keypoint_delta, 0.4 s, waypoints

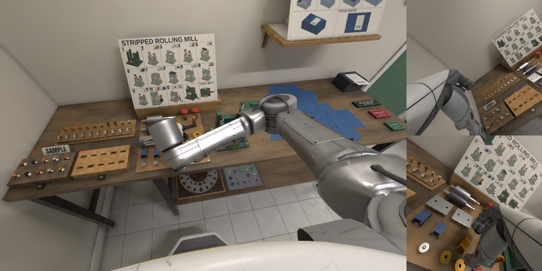R -120 538 376, 0 100 0, -5 0 100, 61, tips 12 12 134, 25 89 135, 6 89 135, -11 89 131. L -567 157 219, 0 100 0, 16 0 -99, 104, tips 9 10 133, 25 -112 135, 6 -113 135, -11 -113 131. Base. Head -9 51. Camera 602, 0 78 62, 100 0 0

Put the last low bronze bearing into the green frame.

R501504498512501532483501470t502516500i500488500m500488500r500489500 L500500500 B500500500
